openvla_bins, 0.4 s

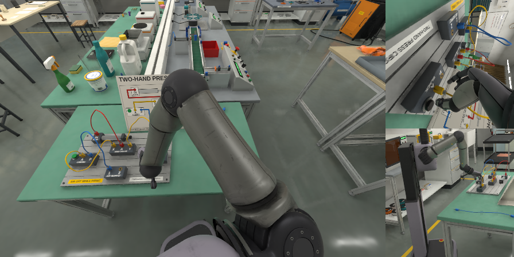R -182 113 659, 26 -1 96, -94 -23 26, 27, tips 12 12 104, 13 67 106, 6 38 58, -8 34 52. Base. Camera 669, 0 -62 -79

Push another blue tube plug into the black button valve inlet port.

148 139 114 85 113 127 86 129 129 128 128 128 128 128 127 130 128 128 129 128 128 128
